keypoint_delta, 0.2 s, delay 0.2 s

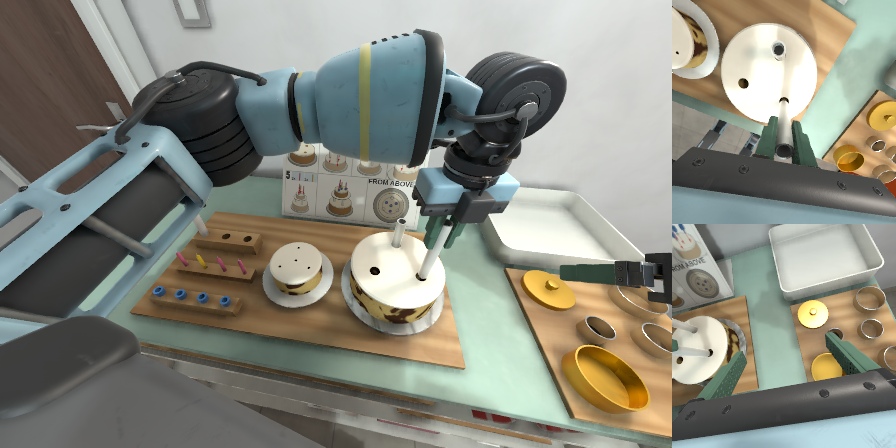R 367 247 160, 10 80 60, 98 1 -18, 110. L 167 268 250, 0 100 0, 100 0 6, 19. Base. Head 20 43. Camera 473, 0 68 73, 100 0 0

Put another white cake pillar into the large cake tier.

R500500500 L500547501494500500506500501 B500500500 E500500
